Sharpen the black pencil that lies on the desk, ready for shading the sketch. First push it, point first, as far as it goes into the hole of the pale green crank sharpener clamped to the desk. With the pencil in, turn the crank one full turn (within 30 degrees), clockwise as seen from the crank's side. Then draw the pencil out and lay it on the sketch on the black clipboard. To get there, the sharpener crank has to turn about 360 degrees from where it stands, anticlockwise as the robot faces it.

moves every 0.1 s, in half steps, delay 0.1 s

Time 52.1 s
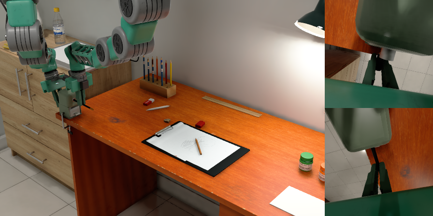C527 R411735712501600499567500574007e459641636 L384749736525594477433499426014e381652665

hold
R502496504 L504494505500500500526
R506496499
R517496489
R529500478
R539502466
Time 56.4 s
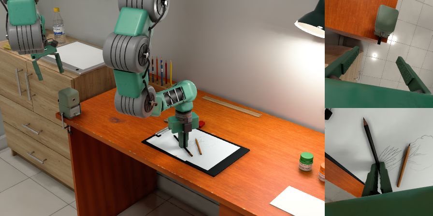C527 R520752652500600500592500539015e481657572 L374712746526594477434500425104e379643669

hold
R500498500500500500504
R500492500
R498484499
R500468500
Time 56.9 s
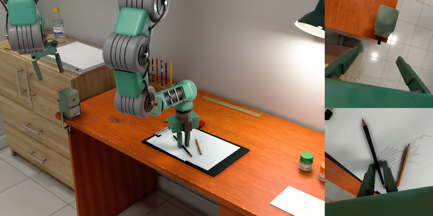C527 R520752652500600500592500539020e481657571 L374712746526594477434500425104e379643669

R500452500500500500540
R500436500500500500540
R500426500500500500540
R500422500500500500538
R500424500
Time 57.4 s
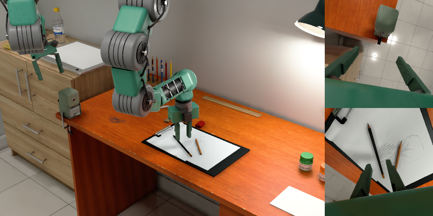C527 R520739652501600500592499539041e480654568 L374712746526594477434500425104e378643669

R500438500
R500460500
R500480500499500502500
hold
R500500500
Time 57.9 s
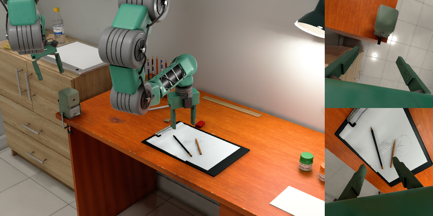C527 R520726652500600500592499539071e479652567 L374712746526594477434500425104e378643669

hold
hold
hold
hold
hold
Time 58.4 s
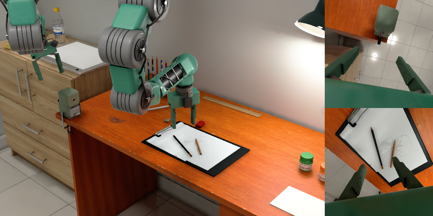C527 R520726652500600500592500539071e479652567 L374712746526594477434500425104e379643669

hold
hold
hold
